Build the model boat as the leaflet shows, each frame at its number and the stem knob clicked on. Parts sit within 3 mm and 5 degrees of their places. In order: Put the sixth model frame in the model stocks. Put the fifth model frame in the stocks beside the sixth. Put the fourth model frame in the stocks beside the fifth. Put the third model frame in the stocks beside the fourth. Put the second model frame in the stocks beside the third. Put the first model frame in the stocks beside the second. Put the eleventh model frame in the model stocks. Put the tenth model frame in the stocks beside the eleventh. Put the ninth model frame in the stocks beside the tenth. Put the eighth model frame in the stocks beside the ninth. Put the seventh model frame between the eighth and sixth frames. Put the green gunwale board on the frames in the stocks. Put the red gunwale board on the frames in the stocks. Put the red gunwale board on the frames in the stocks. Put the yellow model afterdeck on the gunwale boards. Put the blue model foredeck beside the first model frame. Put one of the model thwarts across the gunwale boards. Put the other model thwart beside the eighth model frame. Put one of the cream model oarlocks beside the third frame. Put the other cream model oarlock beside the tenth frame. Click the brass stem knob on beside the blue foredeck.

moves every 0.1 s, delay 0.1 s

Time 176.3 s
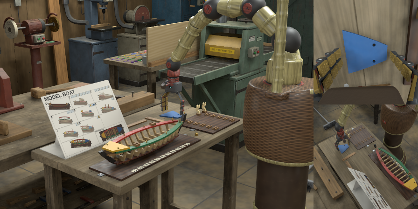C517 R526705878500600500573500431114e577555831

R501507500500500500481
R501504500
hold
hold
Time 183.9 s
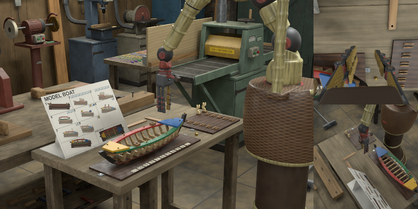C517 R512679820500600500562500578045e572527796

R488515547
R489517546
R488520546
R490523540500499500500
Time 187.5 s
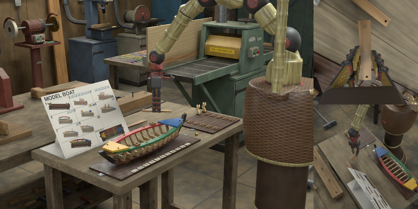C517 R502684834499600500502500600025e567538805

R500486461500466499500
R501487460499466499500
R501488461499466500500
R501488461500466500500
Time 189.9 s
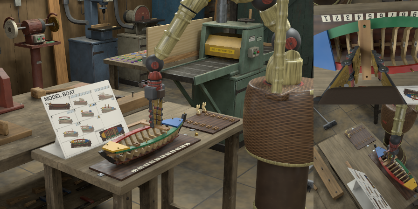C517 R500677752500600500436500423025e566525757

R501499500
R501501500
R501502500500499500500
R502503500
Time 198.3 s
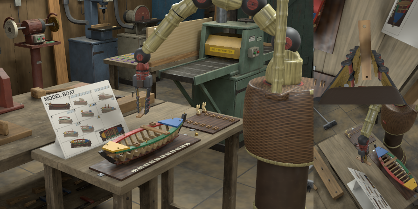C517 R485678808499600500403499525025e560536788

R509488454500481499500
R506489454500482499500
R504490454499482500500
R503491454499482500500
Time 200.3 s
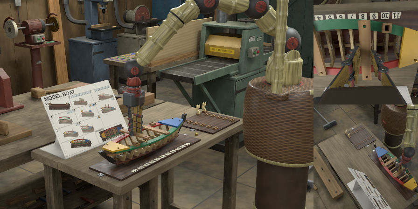C517 R478677725500600500437500423025e557538743

hold
R501499500
R502500500
R503502500500500499500
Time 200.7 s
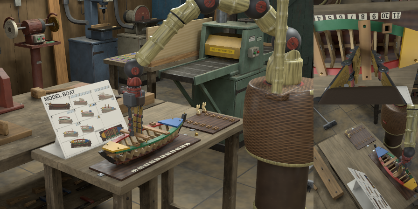C517 R478677725500600500436500423025e557538743

R503503500
R502503500
R502503500
R502503500
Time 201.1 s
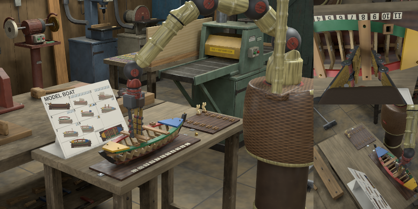C517 R478679725501600500437501423025e556540742

R502503501
R502503501
R502504500
R501503500
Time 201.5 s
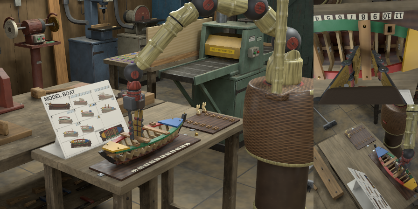C517 R479681725501600500436501423025e556541742

hold
R502498500
hold
hold
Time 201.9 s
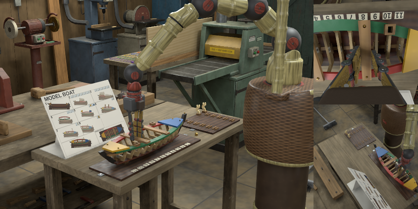C517 R479682725500600500436500423025e555542742

hold
hold
hold
R501498500500500500515
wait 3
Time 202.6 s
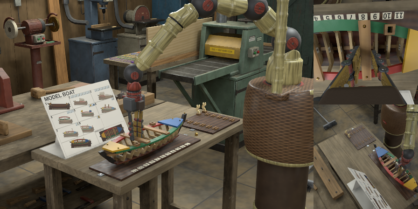C517 R478682725501600500436501423026e555542742

hold
hold
hold
hold
R502496501
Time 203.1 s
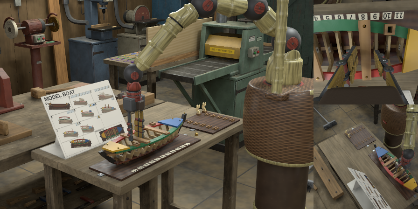C517 R478682725501600500436501423040e555542742

R502490500
R502483501500501500487
R504478504500502500500
R508476511500506500500
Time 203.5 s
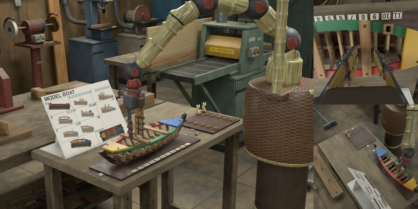C517 R479677725501600500436501423040e556540742

R515479524500514500500
R521484536500522500500
R526489545500527500500
R527492547500528500500
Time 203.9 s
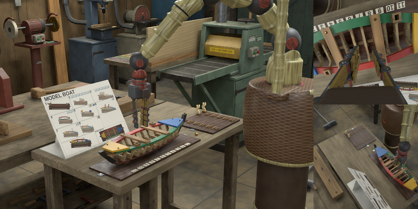C517 R485670737500600500419500441028e561530748

R528495548500529499500
R527497547501529499500
R527498547501529499500
R528499548501529500500
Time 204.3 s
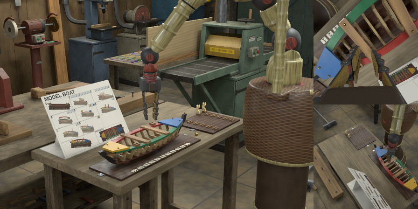C517 R497669758500600499402500481027e567522759

R528499548501528500500
R528499548501528500500
R527500548501529500500
R527500548501529500500
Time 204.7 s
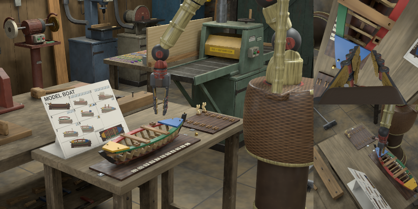C517 R508669778500600499403500524027e573518770

R528501548501529499500
R528500548501529499500
R527500547501529500500
R527500547501529500500
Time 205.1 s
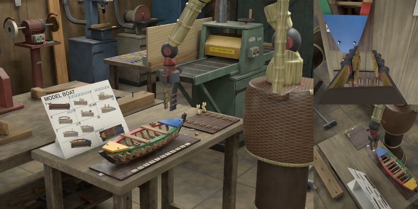C517 R520670799500600500422500563027e578515782

R528500548501528500500
R528500548501528500500
R527500548501529500500
R526500548501529500500
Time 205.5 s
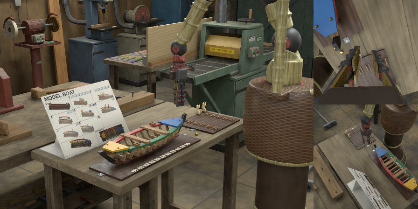C517 R531671820499600500456500590027e584514793

R527501548501529500500
R527501548501529500500
R527502548501529500500
R526502548501528500500
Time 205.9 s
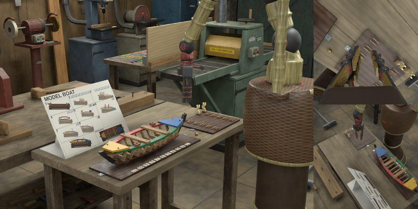C517 R543672840499600500498500600027e590515805

R527504548501528500500
R527506548501529500500
R526508548501528500500
R524511544501526500500
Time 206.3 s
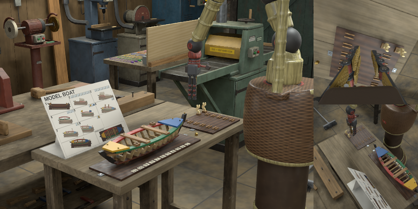C517 R554675861499600500540500592027e596518817

R519515535501521500500
R514517523501514500500
R507515511501507500500
R501511503
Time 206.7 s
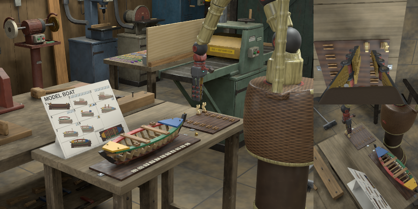C517 R562682875499600500564501577027e599525827

R500504499
hold
hold
hold
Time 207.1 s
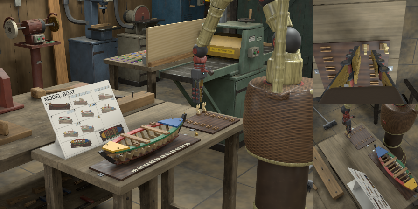C517 R562684875499600501564500577027e599527829

R499502500498499498500
R498505501497499497500
R499510501498499498500
R500513500
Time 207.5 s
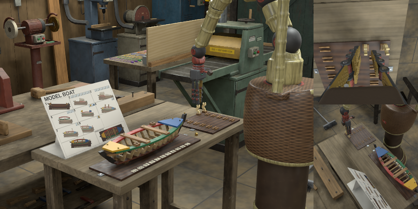C517 R561686875502600498563500577027e597529830

R501515499
R501514499500500500500
R502511498
R501507499
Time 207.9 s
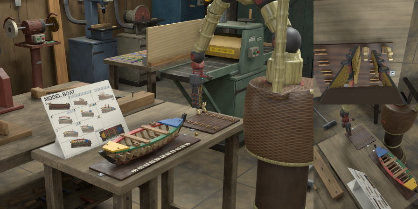C517 R561693875502600498563500578027e595535832

R501503499
hold
R500498500
R500498500500500500473
hold
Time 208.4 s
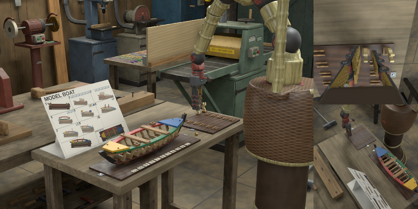C517 R561695875502600498563500578027e595536833

R501499499
hold
hold
hold
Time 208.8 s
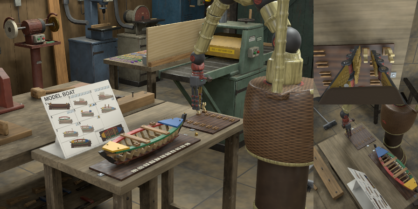C517 R561695875502600498563500578022e595536833

hold
hold
hold
hold
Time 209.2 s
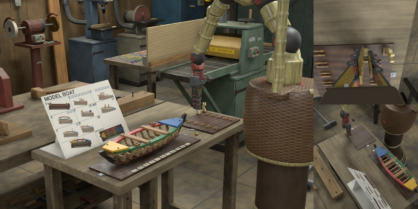C517 R561695875502600498563500578009e595536833

R501497499
R501491499
R501485499
R499478498
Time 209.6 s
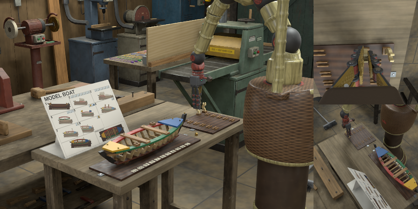C517 R561694875502600498563500578009e595535833

R497474493
R490473482
R483475470500500500500
R477478460
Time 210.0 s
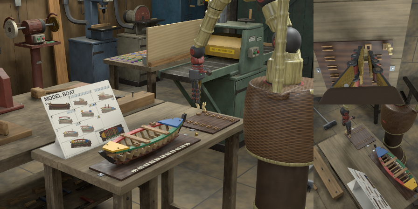C517 R559684872502600498563500578009e596528828

R474480456500500500500
R473483454
R473485454
R473487454
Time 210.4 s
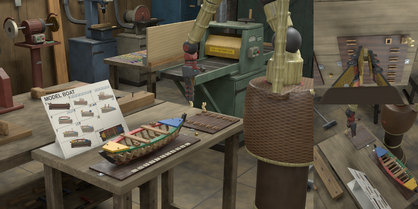C517 R548676854502600499563499578009e592520815

R473487454499500501500
R473487454
R473488454
R473489454500500501500
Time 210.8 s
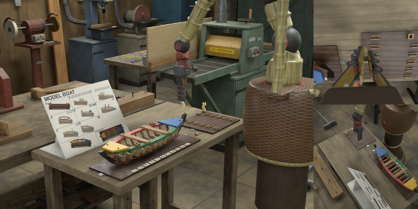C517 R535670834502600499563499578009e587516802

R473489454
R473489454
R472490454
R472491454499501501500
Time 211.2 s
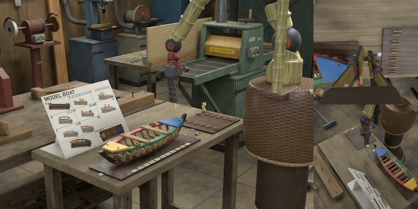C517 R523666814501600500563499578009e582514790

R473491454
R473492454
R473493454
R473496454500500501500
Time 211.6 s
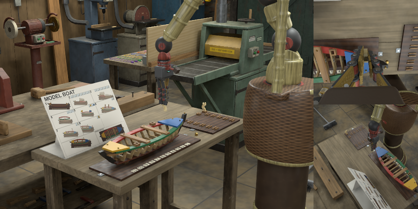C517 R510663794501600500564499577009e577514779

R473499456
R478505464
R485510474
R494512487
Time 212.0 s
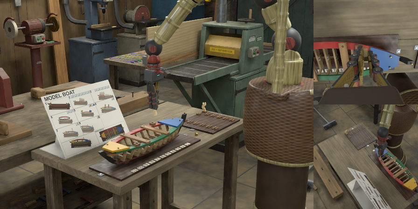C517 R499664775501600501564499577009e571518769

R499511497
R502506501
hold
hold
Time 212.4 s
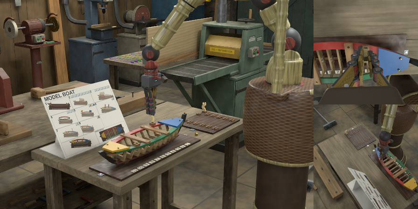C517 R497669772501600500564500577009e568522768

hold
hold
R501500501
R500502502499500500500
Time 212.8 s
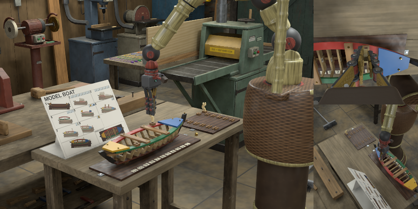C517 R497669772500600500564500577009e568522768

R501503501
R501503501
R501503500500500501500
R501503500
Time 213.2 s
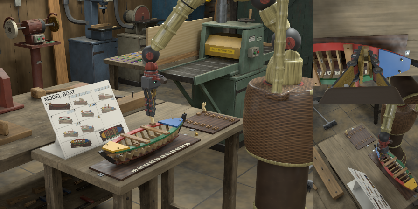C517 R496670772501600499564500577009e567523769

R501503500
R501503500
R501503500
R502502500
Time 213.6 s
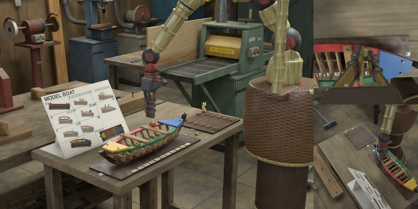C517 R496673772500600499564500577009e566525769

hold
R502498500
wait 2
R501498500500500500514
hold
